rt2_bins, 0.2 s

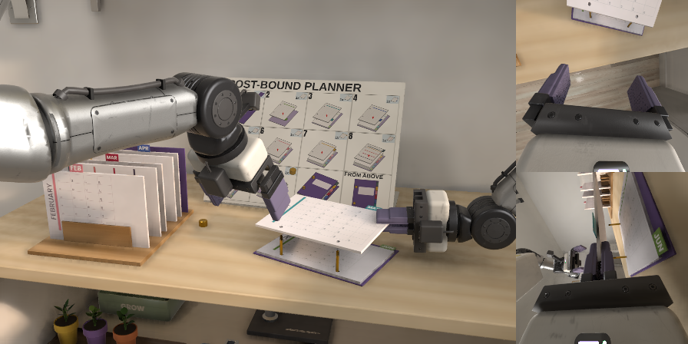R 141 -214 830, 45 89 -5, 7 -9 -99, 4. L 60 45 926, 34 -40 -85, -77 -64 0, 94. Base. Camera -636 216 1184, 92 -25 -29, -26 -96 -1

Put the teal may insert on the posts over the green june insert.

0 128 127 126 128 128 128 255 128 128 128 128 128 128 0 128 128 128
